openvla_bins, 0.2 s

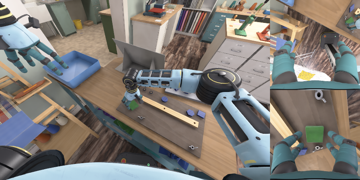R -16 79 602, 0 62 79, -80 47 -37, 65, tips 18 -40 131, 19 41 131, -19 41 131, -19 -41 131. L -324 -80 333, 0 62 78, 99 8 -7, 112, tips 19 66 131, 19 -66 131, -19 -66 131, -19 66 131. Base. Camera 574, 0 -62 -78

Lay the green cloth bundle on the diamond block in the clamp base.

129 134 135 128 128 128 150 128 128 128 128 128 128 128 128 128 128 128 128 128 128 128 128 128 128 255 128 128 128 128 128 128 128 128 128 128 128 128 128 128 128
